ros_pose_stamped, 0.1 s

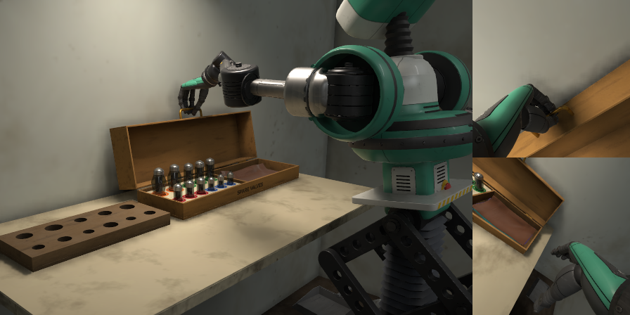R 435 -358 980, 1 0 -100, 99 10 1, 96, tips 15 -12 123, 21 103 125, 4 106 125, -13 107 121, -28 102 104. L 758 23 1029, 27 3 -96, -96 -9 -27, 0, tips 15 -39 125, 21 -52 126, 4 -51 125, -12 -51 122, -28 -54 109. Base. Camera -437 1055 1209, 67 -71 -21, -72 -69 2
right_pose: {position: {x: 0.4353, y: -0.3582, z: 0.9797}, orientation: {x: 0.670, y: 0.742, z: 0.001, w: 0.004}}
right_gripper: {position: 0.0960}
right_thumb: {thumb_x: 0.0148, thumb_y: -0.0122, thumb_z: 0.1230}
right_index: {index_x: 0.0213, index_y: 0.1029, index_z: 0.1252}
right_middle: {middle_x: 0.0038, middle_y: 0.1064, middle_z: 0.1254}
right_ring: {ring_x: -0.0125, ring_y: 0.1066, ring_z: 0.1214}
right_little: {little_x: -0.0276, little_y: 0.1016, little_z: 0.1037}
left_pose: {position: {x: 0.7579, y: 0.0229, z: 1.0289}, orientation: {x: -0.733, y: 0.667, z: -0.090, w: 0.102}}
left_gripper: {position: 0.0000}
left_thumb: {thumb_x: 0.0153, thumb_y: -0.0387, thumb_z: 0.1247}
left_index: {index_x: 0.0213, index_y: -0.0520, index_z: 0.1255}
left_middle: {middle_x: 0.0040, middle_y: -0.0509, middle_z: 0.1253}
left_ring: {ring_x: -0.0122, ring_y: -0.0511, ring_z: 0.1221}
left_little: {little_x: -0.0276, little_y: -0.0542, little_z: 0.1094}
base: {forward: 0.0000, left: 0.0000, turn_left: 0.000}

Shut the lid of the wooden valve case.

right_pose: {position: {x: 0.4353, y: -0.3580, z: 0.9794}, orientation: {x: 0.670, y: 0.742, z: 0.001, w: 0.004}}
right_thumb: {thumb_x: 0.0147, thumb_y: -0.0120, thumb_z: 0.1235}
right_index: {index_x: 0.0214, index_y: 0.1060, index_z: 0.1240}
right_middle: {middle_x: 0.0038, middle_y: 0.1066, middle_z: 0.1254}
right_ring: {ring_x: -0.0125, ring_y: 0.1068, ring_z: 0.1213}
right_little: {little_x: -0.0281, little_y: 0.1042, little_z: 0.1021}
left_pose: {position: {x: 0.7579, y: 0.0230, z: 1.0291}, orientation: {x: -0.733, y: 0.666, z: -0.090, w: 0.101}}
left_thumb: {thumb_x: 0.0168, thumb_y: -0.0585, thumb_z: 0.1172}
left_index: {index_x: 0.0203, index_y: -0.0466, index_z: 0.1219}
left_middle: {middle_x: 0.0040, middle_y: -0.0479, middle_z: 0.1227}
left_ring: {ring_x: -0.0122, ring_y: -0.0483, ring_z: 0.1211}
left_little: {little_x: -0.0275, little_y: -0.0539, little_z: 0.1091}
base: {forward: 0.0000, left: 0.0001, turn_left: 0.000}
